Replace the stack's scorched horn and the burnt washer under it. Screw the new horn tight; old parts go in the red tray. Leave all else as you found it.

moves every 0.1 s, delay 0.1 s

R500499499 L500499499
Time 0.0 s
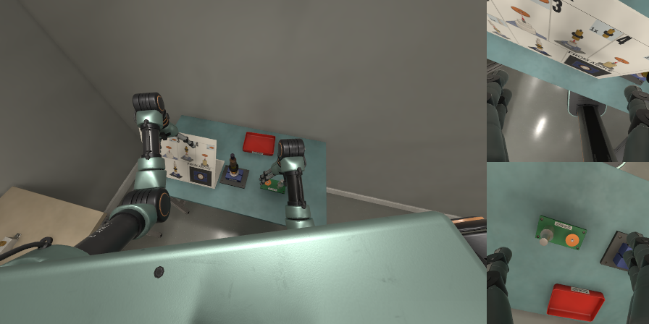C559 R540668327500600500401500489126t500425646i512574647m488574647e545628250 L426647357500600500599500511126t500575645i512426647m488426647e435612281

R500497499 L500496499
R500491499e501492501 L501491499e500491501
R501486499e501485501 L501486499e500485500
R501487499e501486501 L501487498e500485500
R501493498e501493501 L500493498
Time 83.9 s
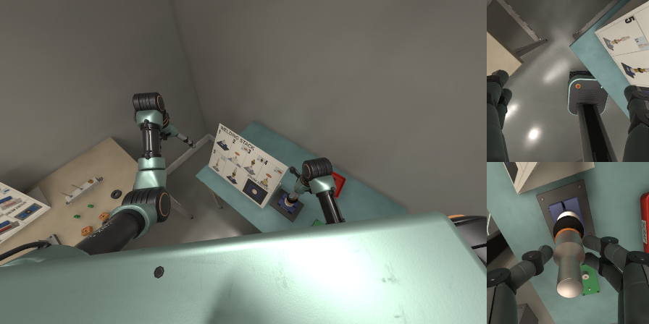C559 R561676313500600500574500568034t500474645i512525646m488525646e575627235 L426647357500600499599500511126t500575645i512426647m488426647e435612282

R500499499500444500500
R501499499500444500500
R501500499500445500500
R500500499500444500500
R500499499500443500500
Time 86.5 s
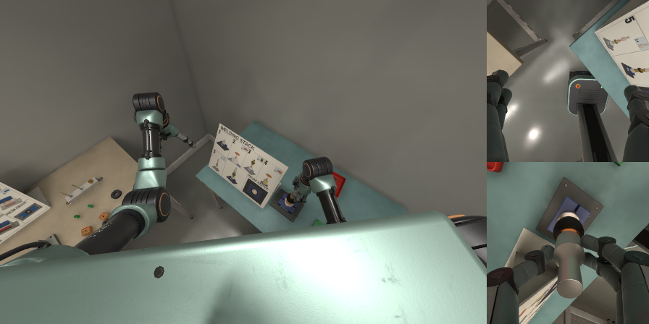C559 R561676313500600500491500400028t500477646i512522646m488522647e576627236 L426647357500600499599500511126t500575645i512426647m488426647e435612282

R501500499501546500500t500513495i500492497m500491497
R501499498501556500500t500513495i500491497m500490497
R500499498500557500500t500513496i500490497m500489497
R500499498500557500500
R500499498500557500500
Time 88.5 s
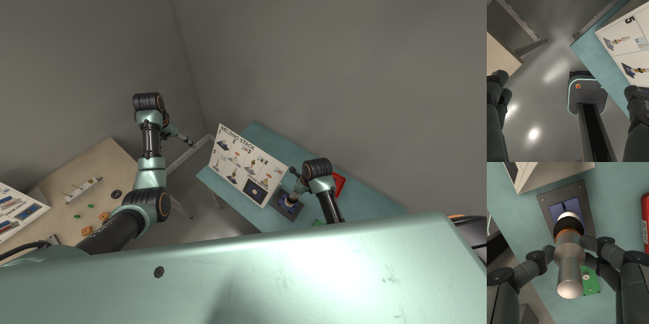C559 R561676313500600500587500550026t500478645i512521646m488521646e575627235 L426647357500600499599500511126t500575645i512426647m488426647e435612281

R501499499500558500500
R501499499500559500500
R501499499500557500500
R501499499500558500500i500492498m500491497
R501499499500558500500
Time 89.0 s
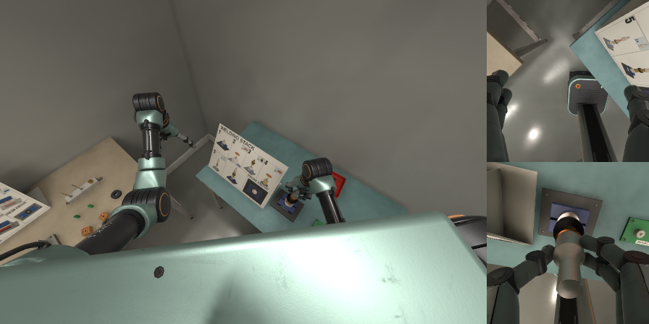C559 R561676313500600500585500448026t500478645i512521646m488521646e575627235 L426647357500600499599500511126t500575645i512426647m488426647e435612281

R501499499500541500500
R500499499500517500500
hold
Rt500512496
Rt500511497i500493498m500492498
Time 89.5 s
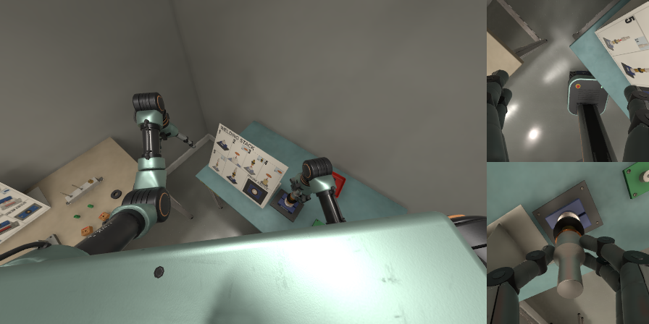C559 R561676314500600500541500409026t500478645i512521646m488521646e575627236 L426647357500600499599500511126t500575645i512426647m488426647e435612282

R500499499500497500500t500505498i500497499m500496499
R500499499500493500500t500499500i500501500m500501500
R500499499500477500500t500498500i500502500m500502500
R500499498500458500500t500497500i500503500m500503500
R500499498500448500500
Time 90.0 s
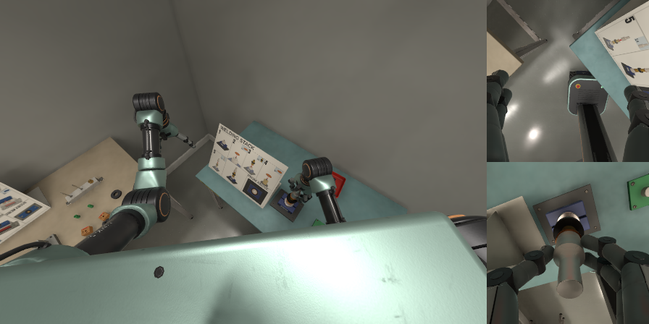C559 R561676314500600500563500423030t500476646i512523646m488523647e575627236 L426647357500600499599500511126t500575645i512426647m488426647e435612282

R500499498500445500500
R500499498500444500500
R500499498500443500500
R500499499500444500500
R500500499500444500500
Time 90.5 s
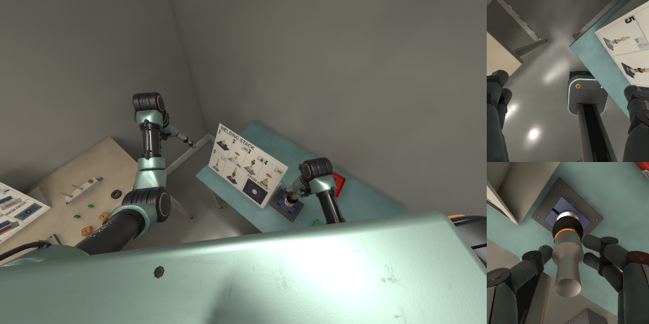C559 R561676313500600500599500516033t500474645i512524646m488525647e575627235 L426647357500600499599500511126t500575645i512426647m488426647e435612282

R500500499500444500500
R500499498500444500500t500499500
R500499498500443500500i500501500
R501499499500444500500
R501499499500445500500m500501500
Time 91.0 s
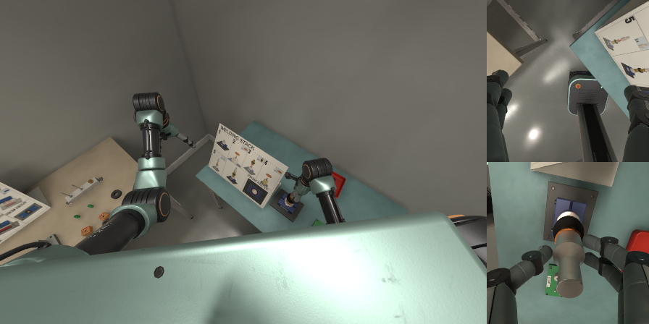C559 R561676313500600500536500593034t500474645i512525646m488525647e575627235 L426647357500600499599500511126t500575645i512426647m488426647e435612282

R501499499500443500500
R500499499500444500500
R500499499500443500500
R500499499500444500500
R501499500500445500500
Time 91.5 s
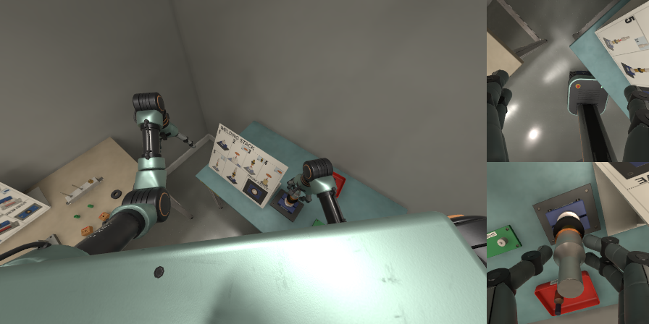C559 R562676313500600500436500577035t500473645i512525646m488526647e576627235 L426647357500600499599500511126t500575645i512426647m488426647e435612282

R501499500500444500500
R500499500500444500500
R500499500500443500500
R500499499500444500500
R500500499500445499500
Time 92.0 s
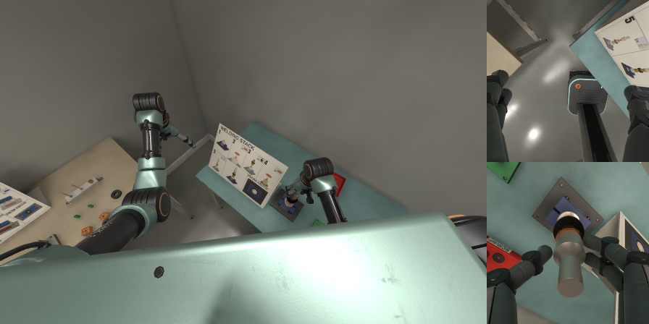C559 R562676313500600500402500482035t500473645i512525646m488526647e577627235 L426647357500600499599500511126t500575645i512426647m488426647e435612282

R500500499500459499500
R500499499500481500500
hold
R500499499
R500499499500500500500t500501500m500499500
R500499499500501500500t500505500i500496500m500495500
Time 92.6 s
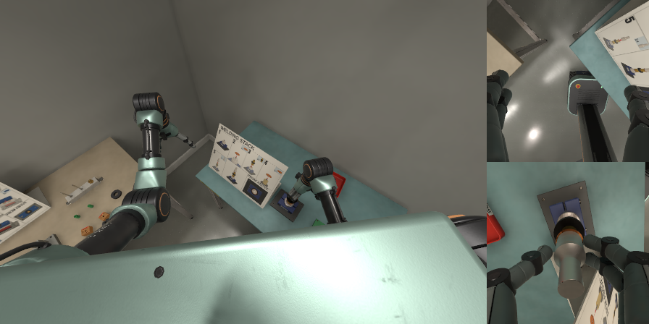C559 R562676313500600500421500439035t500473645i512525646m488526647e576627236 L426647357500600499599500511126t500575645i512426647m488426647e435612282

R499499499500503500500
R500499499500508500500t500505500i500496500m500495500
R500499499500514500500t500501500i500501500m500499500
R500500499500527500500t500506498i500497499m500495498
R500500499500543500500t500511496i500493498m500491497
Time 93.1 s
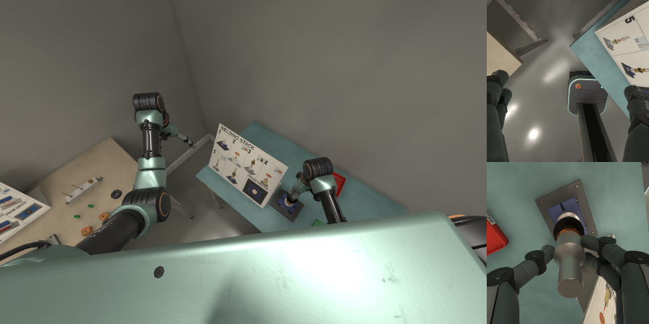C559 R562676313500600500412500453029t500477646i512523646m488523647e576627236 L426647357500600499599500511126t500575645i512426647m488426647e435612282

R500499498500552500500t500513495i500490497m500489496
R500499498501555500500t500514495i500489497m500489497
R500499498501555500500
R500499498500554500500
R500499499500555500500
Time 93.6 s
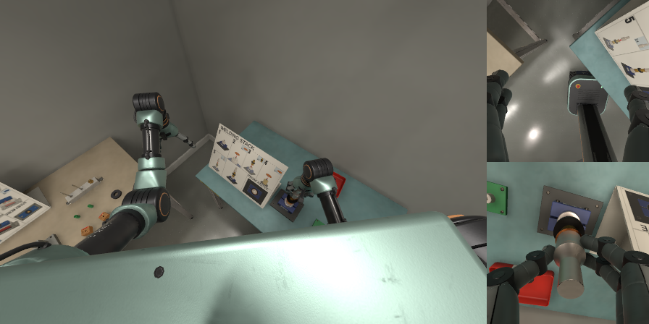C559 R562676313500600500412500547026t500479645i512522646m488521646e576627235 L426647357500600499599500511126t500575645i512426647m488426647e435612282

R499499499500554500500
R499499499500556500500
R500499499500555500500
R500499499500554500500
R499499499500554500500
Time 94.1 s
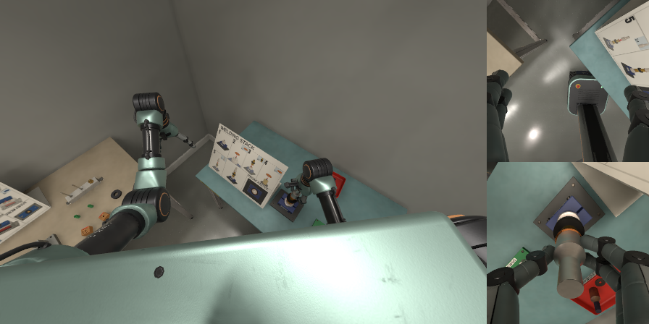C559 R561676313500600500496500600025t500479645i512521646m488521646e576627235 L426647357500600499599500511126t500575645i512426647m488426647e435612282

R500499500500555500500
R500499500500556500500
R500499500500555500500
R500499500501555500500
R500499500501555500500
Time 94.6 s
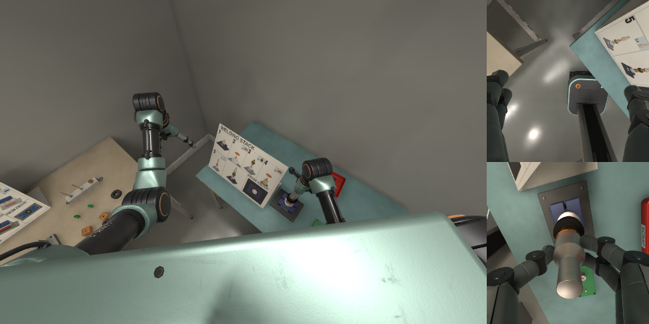C559 R561676313500600500583500555025t500478645i512521646m488521646e575627235 L426647357500600500599500511126t500575645i512426647m488426647e435612282

R500499500500554500500
R501499500500542500500
R501499499500520500500t500513495i500492497m500491497
hold
hold
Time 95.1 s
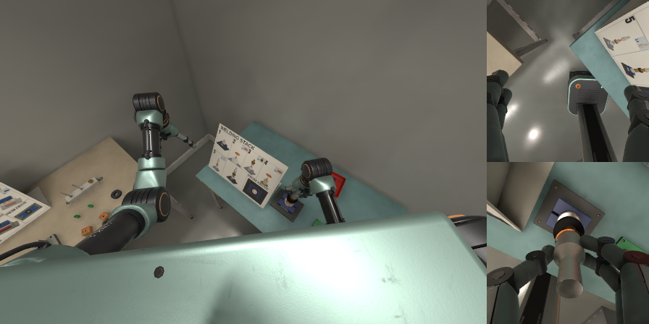C559 R561676313500600500600500490025t500478645i512521646m488521646e575627235 L426647357500600499599500511126t500575645i512426647m488426647e435612282

R501499499500503500500t500516494i500489497m500489496
R501499499500506500500t500524489i500483494m500482493
R501499500500510500500t500527488i500481494m500480493
R501499500500513500500i500481493
R501498499500514500500
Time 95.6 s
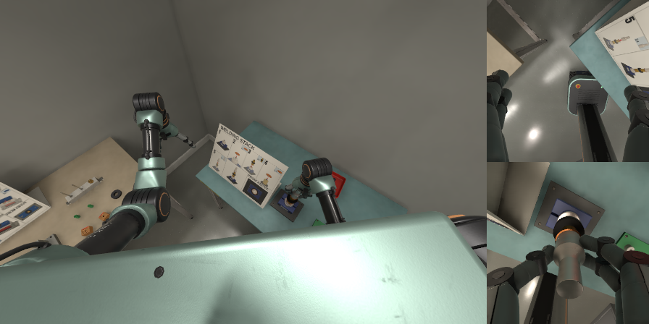C559 R561676313500600500598500480024t500479645i512520646m488520646e575627236 L426647357500600500599500511126t500575645i512426647m488426647e435612282

R501498499500515500500
R501499500500515500500
R501499499500514500500
R501498499501511499500
R501498499500507499500t500525489m500481493
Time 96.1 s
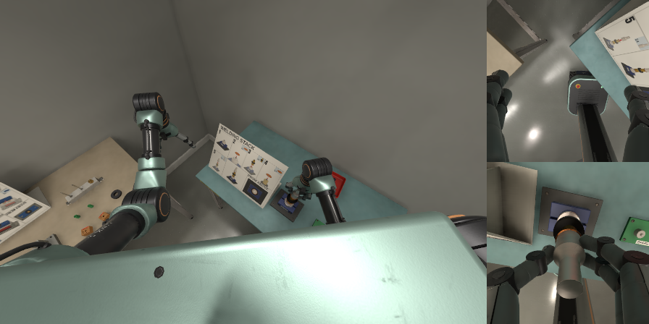C559 R561676313500600500590500456024t500479645i512520646m488520646e576627236 L426647357500600499599500511126t500575645i512426647m488426647e435612282

R500499499500500500500
hold
hold
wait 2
Rt500524489i500483494m500482493
Rt500512496i500491498m500491498
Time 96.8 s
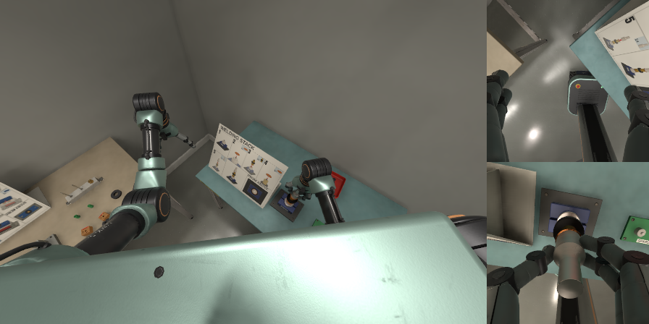C559 R561676313500600500590500456024t500479645i512521646m488520646e575627235 L426647357500600499599500511126t500575645i512426647m488426647e435612282

R501498499t500499500i500500501m500500501
R501497499t500498500i500501500m500502500
R500497499t500498500i500503500m500503500
R500495499t500497499i500504499m500504499
R500492499t500492500i500510500m500509500
R500483499t500483500i500517500m500517500
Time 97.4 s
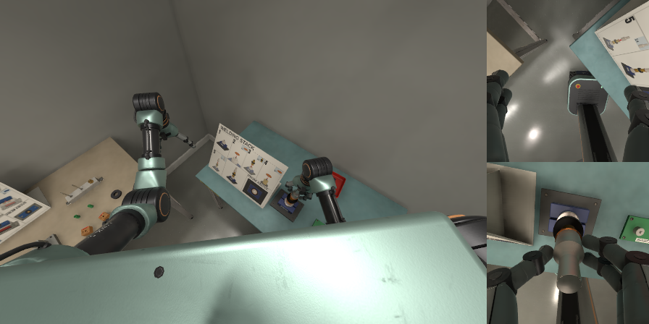C559 R561675313500600500589500455032t500475645i512524646m488524646e575627235 L426647357500600499599500511126t500575645i512426647m488426647e435612282

R501472499501500500500t500483500i500517500m500518500
R506459502504500501500m500513500
R512451505506500502500t500494500
R523456510503500502500i500503500
R533462515499500501500
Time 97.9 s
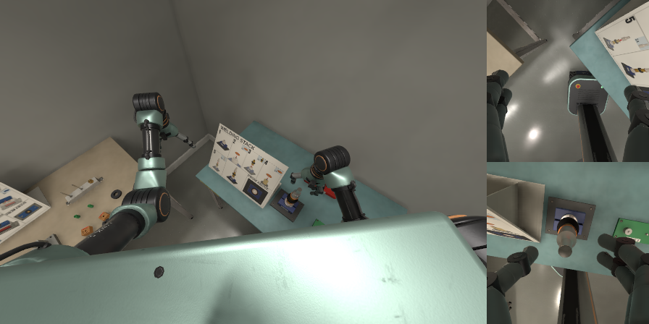C559 R565656315499600506589504455068t500457645i512542646m488542647e587624239 L427647357500600500599500511126t500575645i512426647m488426647e435612282

R535473517496500500500
R527492514495500499500
R517504508496500499500
R506504502
hold
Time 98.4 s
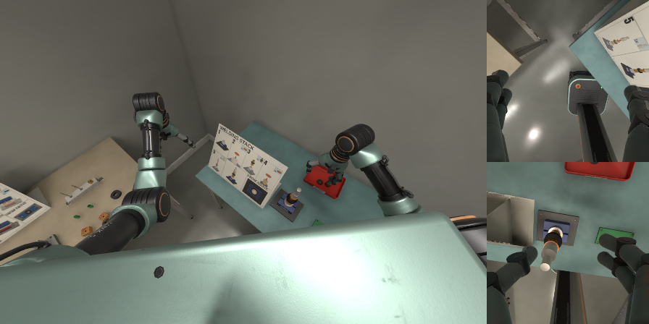C560 R579649322500600500589500455069t500456645i512543646m488542647e611610251 L426647357500600499599501511126t500575645i512426647m488426647e435612281

hold
hold
hold
hold
hold
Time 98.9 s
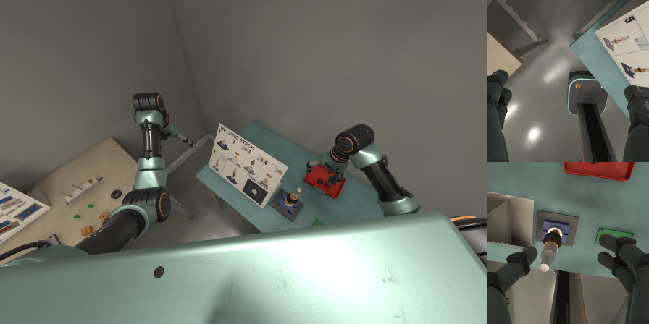C559 R579649322500600500589500455069t500456645i512543646m488542647e611610252 L426647357500600499599500511126t500575645i512426647m488426647e435612282

hold
hold
hold
hold
R500499499
hold
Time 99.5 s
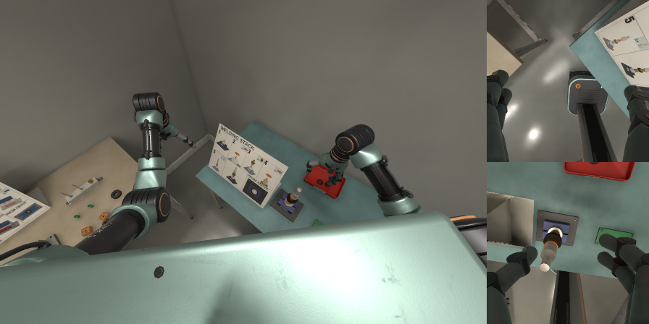C559 R579649322500600500589500455069t500456645i512543646m488542647e611610252 L426647357500600500599500511126t500575645i512426647m488426647e435612282

hold
hold
hold
hold
hold
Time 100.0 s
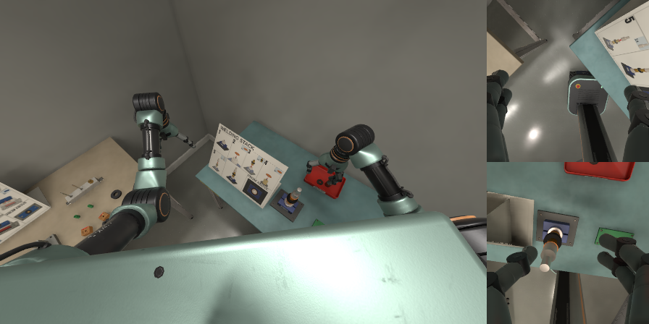C559 R579649322500600500589500455069t500456645i512543646m488542647e611610252 L426647357500600499599500511126t500575645i512426647m488426647e435612281

done
